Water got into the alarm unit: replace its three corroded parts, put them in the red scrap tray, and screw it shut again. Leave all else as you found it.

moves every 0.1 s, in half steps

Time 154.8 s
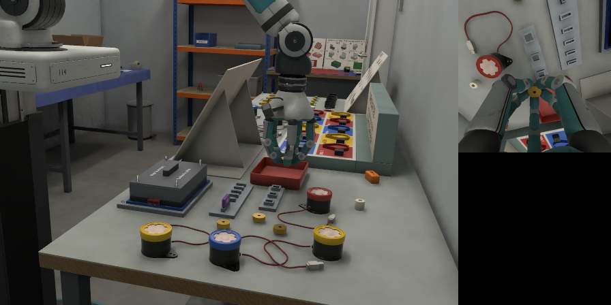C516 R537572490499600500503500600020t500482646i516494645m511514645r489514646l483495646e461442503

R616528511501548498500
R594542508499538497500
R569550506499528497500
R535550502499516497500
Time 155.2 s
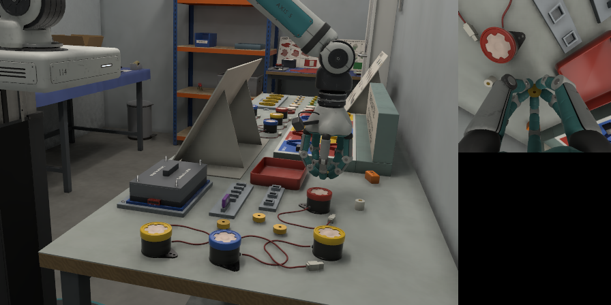C516 R558580492499600500532500595020t500482646i516494645m511514645r489514646l483495646e473463503

R510544500
R498532499
R498520499t500506497i493501497m494494496r506494496l509502496
R498510499t500502499i498500499m498498499r502498499l503501499
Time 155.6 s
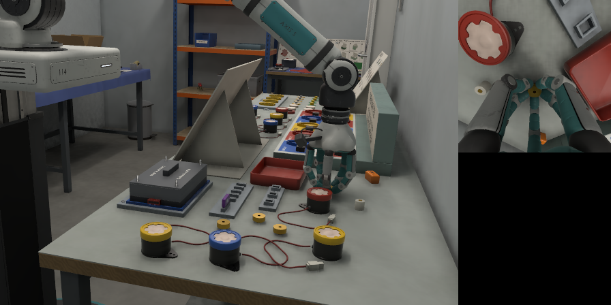C516 R560588492500600500534500594020t500482646i517494646m511514645r489514646l483495646e475470503

R498504499t500499500i500500499m500501500r499500500l499500500
Ri501500500
Rm500501500r500501500
Rt500499500i501500500m501501500r500501500l500500499
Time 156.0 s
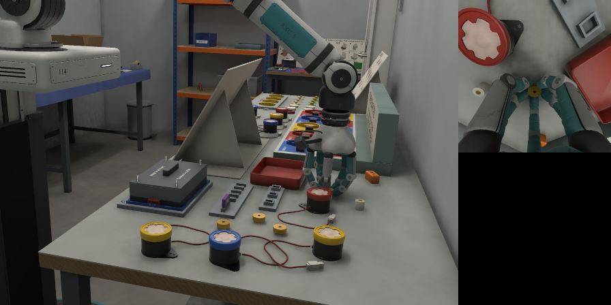C516 R560589492500600500534500594023t500480646i518494646m511516646r488516646l481494647e475470503

Rt500497500i503499500m502502500r499503500l497499500
Rt500494500i505498500m503504500r497505500l494498500
Rm503504500r497504500
Ri504499501
